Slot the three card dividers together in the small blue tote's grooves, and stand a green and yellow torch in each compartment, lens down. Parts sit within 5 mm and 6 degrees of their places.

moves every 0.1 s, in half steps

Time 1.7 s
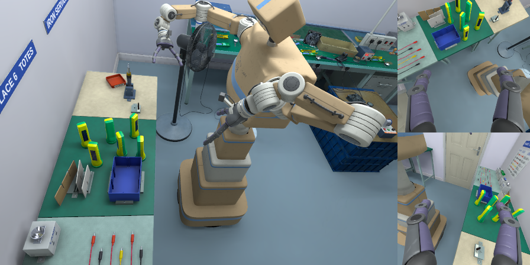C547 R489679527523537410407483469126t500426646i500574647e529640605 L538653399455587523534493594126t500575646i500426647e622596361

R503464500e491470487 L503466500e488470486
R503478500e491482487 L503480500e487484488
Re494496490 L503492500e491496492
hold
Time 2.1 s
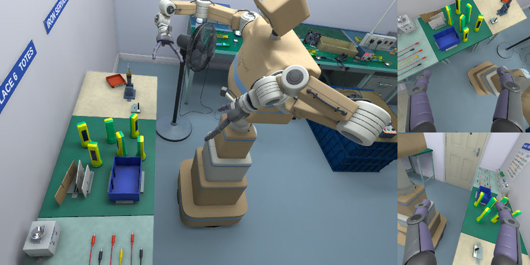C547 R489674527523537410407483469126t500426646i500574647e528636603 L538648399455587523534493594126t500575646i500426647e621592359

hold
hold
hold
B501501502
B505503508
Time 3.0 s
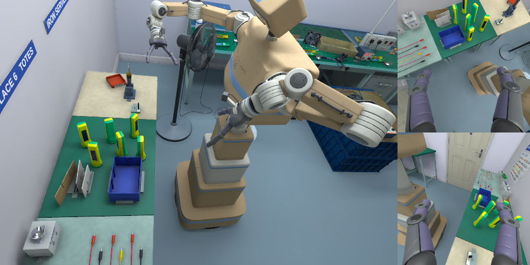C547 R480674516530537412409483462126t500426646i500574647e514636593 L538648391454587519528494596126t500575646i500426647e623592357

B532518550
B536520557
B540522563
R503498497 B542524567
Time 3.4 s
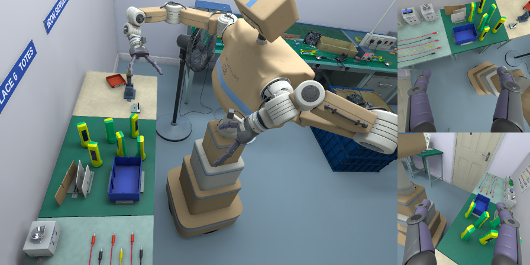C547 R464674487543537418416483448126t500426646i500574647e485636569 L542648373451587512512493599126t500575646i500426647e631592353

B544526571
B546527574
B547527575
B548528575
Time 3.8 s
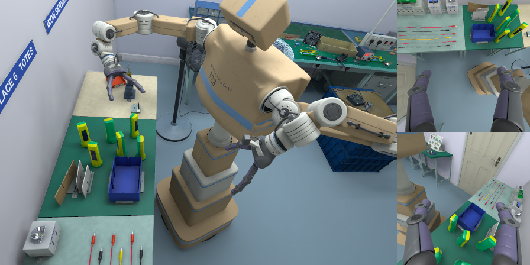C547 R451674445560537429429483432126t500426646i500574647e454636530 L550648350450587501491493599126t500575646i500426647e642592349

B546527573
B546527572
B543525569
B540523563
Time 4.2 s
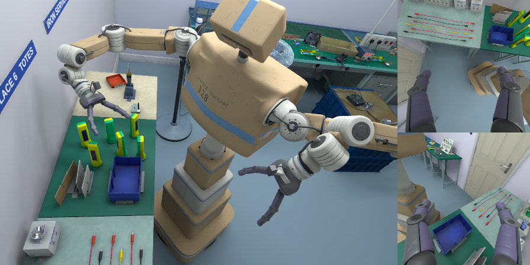C547 R447674402573537443444483419126t500426646i500574647e433636486 L563648329451587491471493595126t500575646i500426647e654592348

B536520558
B533518552
B528515545
B523513536
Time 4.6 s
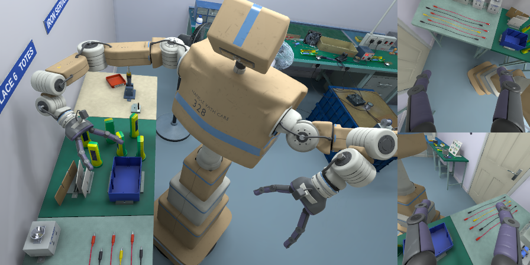C547 R449674371581537454457483411126t500426646i500574647e422636452 L575648317453587484457493590126t500575646i500426647e662593349

B518510528
B512506518
B506503509
hold
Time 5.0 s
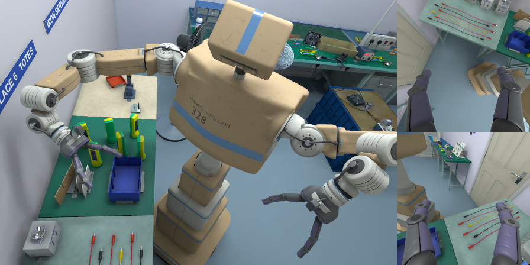C547 R452674359583537459463483409126t500426646i500574647e420636438 L581648312454587481452493587126t500575646i500426647e665593349

hold
hold
hold
hold
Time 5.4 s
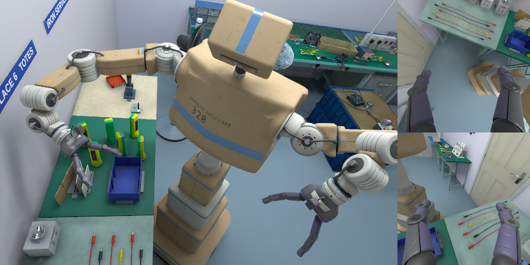C547 R451674359583537459463483409126t500426646i500574647e420636438 L581648312454587481452493587126t500575646i500426647e665592349

hold
hold
hold
R497506503501502502500t500508500i500492500
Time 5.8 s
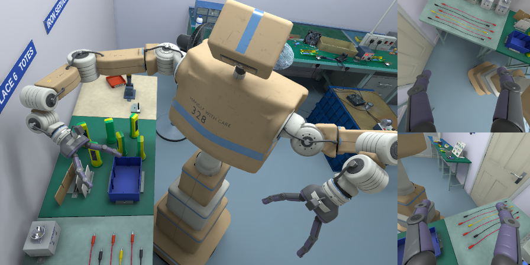C547 R451674359583537459463483409126t500426646i500574647e420636438 L581648312454587481452493587126t500575646i500426647e665592349

R493516501505506503500t500512500i500488500
R488526505511510506500t500511500i500489500
R484532509512512508500t500509499i500490499
R478538511514514509500t500506500i500489500
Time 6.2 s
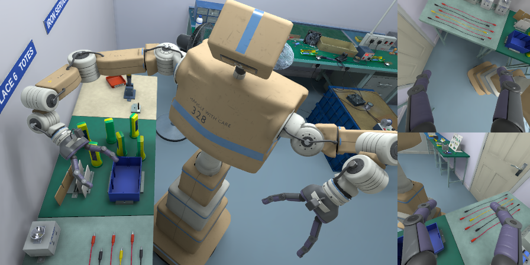C547 R449680359579543457458487410105t500439646i500560647e420638440 L581648312454587481452493587126t500575646i500426647e665592349

R476542513516516510500t500505500i500489500
R475542514518520511500t500506500i500488500
R473542515516520510500t500507500i500489500
R472538514515520511500t500507500i500489500
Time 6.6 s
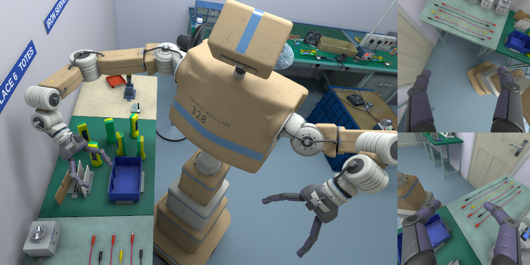C547 R443689362570553453447494415084t500447646i500547647e419640444 L581648312454587481452493587126t500575646i500426647e665592349

R471540515515522511500t500508500i500488500
R472538516516522510500t500508500i500488500
R470538518515522508500t500508500i500488500
R469536519514524509500t500508500i500488500
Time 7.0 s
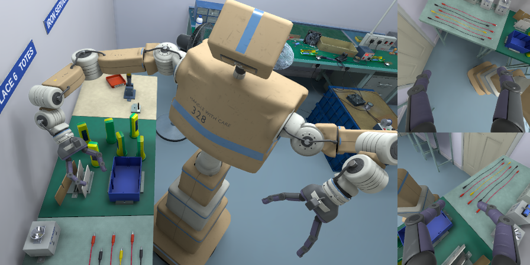C547 R437697364561562450437499422064t500455646i500535647e419642449 L581648312454587481452493587126t500575646i500426647e665592349

R467536520514526509500t500508500i500488500
R469534522514526509500t500512500i500487500
R469532522512526508500t500512500i500489500
R466532525512528508500t500512500i500494500
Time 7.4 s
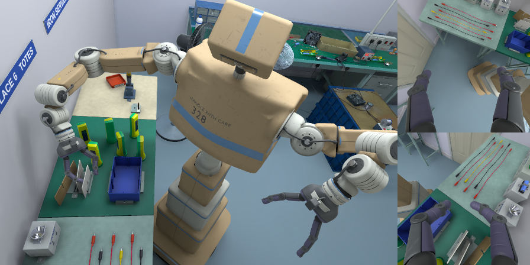C547 R429706368546571446422502437034t500469646i500519647e420644456 L580648312454587481452493587126t500575646i500426647e665592349

R466530525512528508500t500513500i500496500
R464528526512530508500t500507500i500498500
R466526525509530508500t500508497i500486495
R466526527509530508500t500505500i500499500
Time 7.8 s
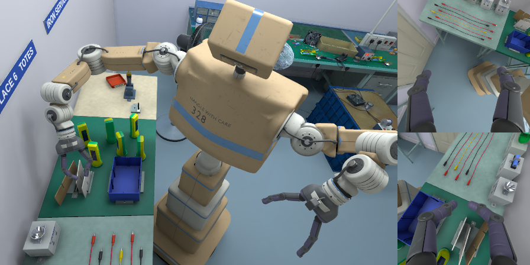C547 R421712373530577444411502455017t500480646i500514646e420645462 L580648312454587481452493587126t500575646i500426647e665592349

R466524527508530506500t500508498i500491496
R466524527508530506500t500501501i500506502
R465524530507532508500
R465524530505532506500
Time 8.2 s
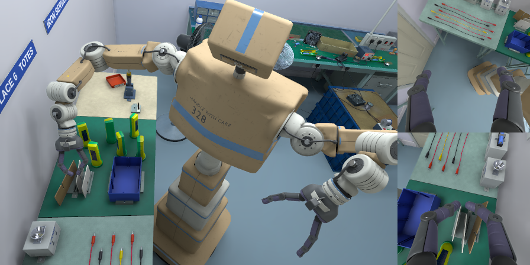C547 R413718379514582444403500475011t500485645i500512646e421645468 L580648312454587481452493587126t500575646i500426647e665592349

R465524530504532505500
R465526530504530505500e503496519
R467526529502528506500
R467530526502526506500
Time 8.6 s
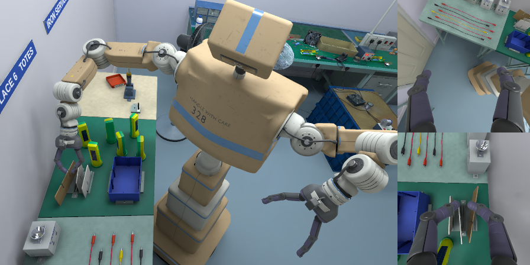C547 R406723384502583445400498494014t500484646i500515647e422645472 L580648312454587481452493587126t500575646i500426647e665592349

R470534526501524504500
R475538520500518503500
R479538516500512503500
R487536509500506503500
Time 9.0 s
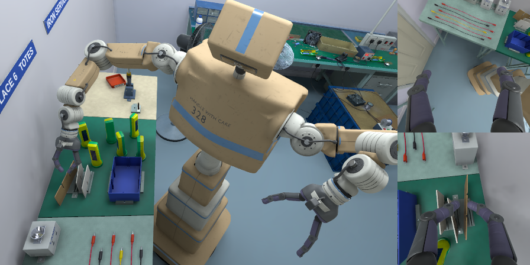C547 R400731388491584446400495509015t500484646i500515647e423648473 L580648312454587481452493587126t500575646i500426647e665592349

R490530506
R494524502501502502500
R497516503
hold
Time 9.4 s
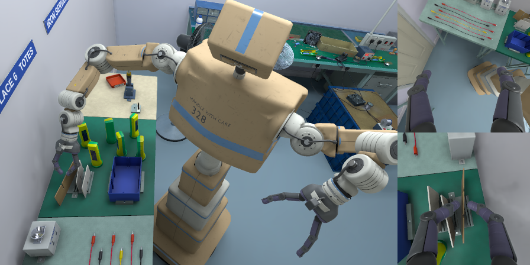C547 R398738389489584447401494511015t500484646i500515647e424651471 L580648312454587481452493587126t500575646i500426647e665592349

R501500502
hold
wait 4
R504494502
hold
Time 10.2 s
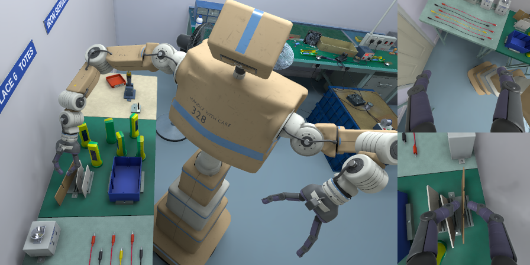C547 R398738389489584447401494511015t500484646i500515647e424651471 L580648312454587481452493587126t500575646i500426647e665592349

hold
R501496502
hold
R502498499
R502508496
R499520493500500497500
R498526494
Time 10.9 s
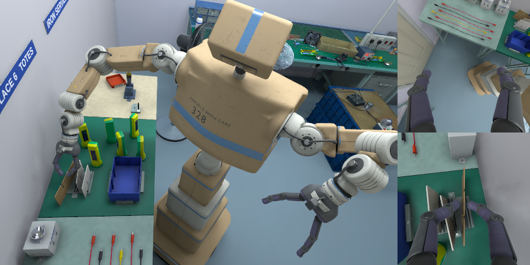C547 R398740389490584447401495511015t500484646i500515647e424652470 L580648312454587481452493587126t500575646i500426647e665592349

R499526493
R500522494
R502518496t500504500i500495500
R502512499
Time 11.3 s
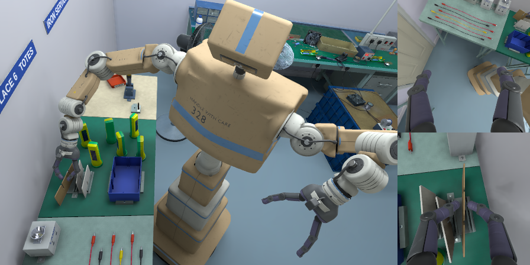C547 R397745387490584447401496511014t500484646i500515647e424655467 L580648312454587481452493587126t500575646i500426647e665592349

Rt500504500i500495500
R501500502t500504500i500494500
Rt500504500i500495500
Rt500504501i500494500
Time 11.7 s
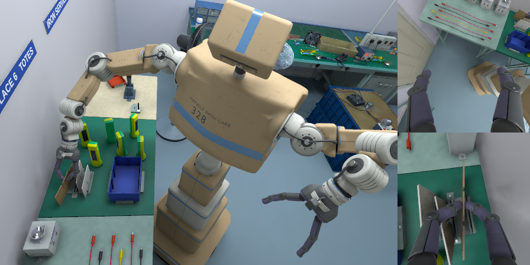C547 R397746387490584447401495511002t500490646i500508647e425656466 L580648312454587481452493587126t500575646i500426647e665592349

Rt500501500i500499499
Rt500509495i500485492
Rt500518489i500472482
Rt500524485i500464475
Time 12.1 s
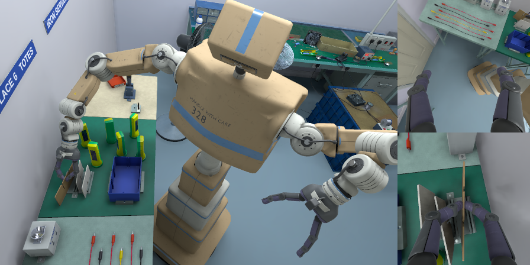C547 R397746387490584447401495511000t500492645i500506646e425656466 L580648312454587481452493587126t500575646i500426647e665592349

hold
hold
R501488502e504498502 L501490502e499492493
R501472502e510494505 L501474502e501482489
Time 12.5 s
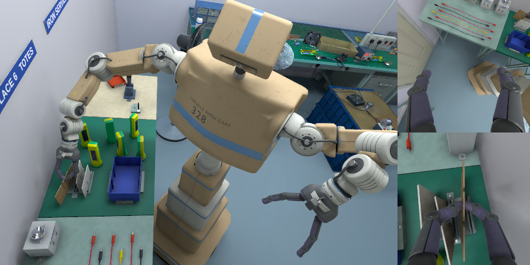C547 R397746387490584447401495511000t500493645i500505646e425656466 L580648312454587481452493587126t500575646i500426647e665592349

R501456502e512486505 L504458502e501468489
R503446500e514478507 L504446502e499458493
R503442500e511474506 L503442503e498454494
R501446502e510472502 L501448502e498456494
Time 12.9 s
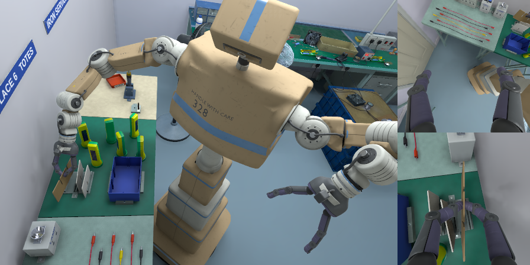C547 R397735387490584447401495511000t500493645i500506646e427652468 L581637312454587481452493587126t500575646i500426647e665584347

R501454502e510474499 L501456502e498458494
R501454502e510476499 L501454502e498458494
R501456502e511476498 L503456503e499460493
R501460502e513478497 L503460503e501462492
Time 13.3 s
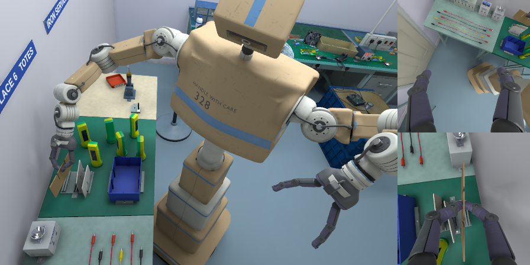C547 R397726387490584447401495511000t500493645i500506646e429646469 L580628312454587481452493587126t500575646i500426647e665576346

R503470500e515486493 L503472503e501470489
Re513502494 L503486503e499486490
hold
hold
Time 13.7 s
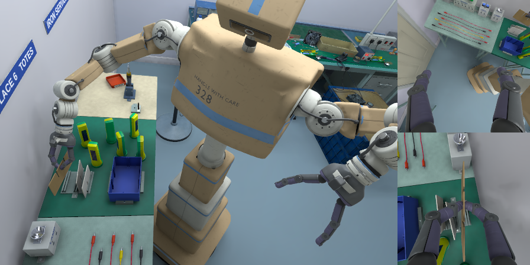C547 R397723387490584447401496511000t500493645i500506646e432645468 L580625312454587481452493587126t500575646i500426647e665573345

R500494503
hold
R507494502
R527490506500498500500
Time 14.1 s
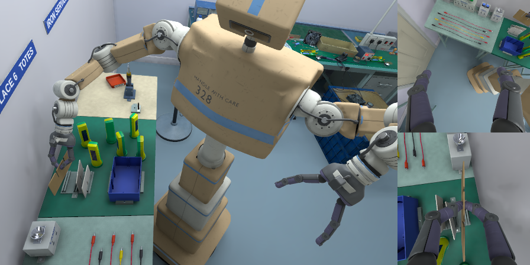C547 R397723387490584447401495511000t500493645i500506646e432645468 L580625312454587481452493587126t500575646i500426647e665573345

R552486511500496500500
R580488518500492500500
R601492521500492500500
R612496525502490499500
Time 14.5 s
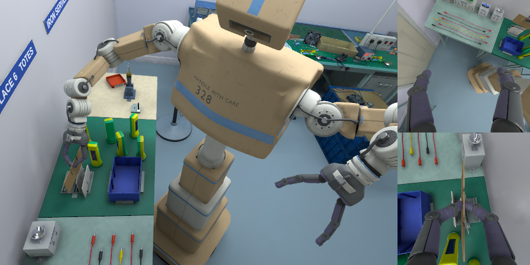C547 R412721390492584447400495507000t500493645i500506646e434644477 L580625312454587481452493587126t500575646i500426647e665573345

R613498523502490499500
R613500523503490500500
R612500522503490500500
R606500521502490499500
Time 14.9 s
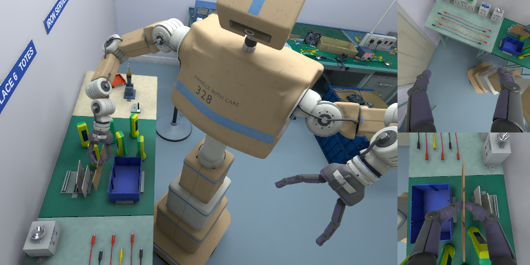C547 R435721394495585448400495500000t500493645i500506646e438645484 L580625312454587481452493587126t500575646i500426647e665573345

R595500521502490499500
R582504518
R567506516500496500500
R556508512500496500500
